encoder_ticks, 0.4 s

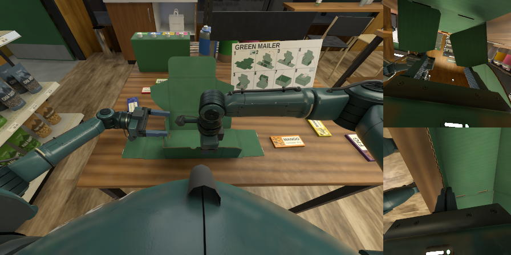R joints 81 22 -97 107 78 -82 -7, 380 -29 68, 1 0 -100, 100 7 1, 3. L joints 32 46 -47 84 140 -60 84, 468 124 99, 7 -99 -13, 100 7 0, 89. Torso joints 352. Base. Head 3 50. Camera 105 4 516, 64 4 -77, 6 -100 0
2971,2295,940,3267,2939,1114,1965,3,2411,2570,1515,2999,3647,1364,3006,89,352,0,0,2048,2085,2619

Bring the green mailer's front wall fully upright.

2964,2294,936,3258,2942,1118,1959,0,2376,2586,1517,3032,3645,1384,2999,60,352,0,0,2048,2084,2618
